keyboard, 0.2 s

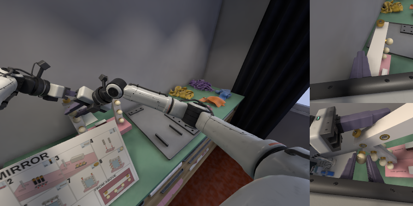R -361 294 371, -87 49 7, 47 77 44, 30. L -373 280 498, 30 61 73, 92 0 -38, 0. Base. Head -30 33. Camera 566, 0 55 84, 100 0 0

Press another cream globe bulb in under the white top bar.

R> a7 f1 w9 x29
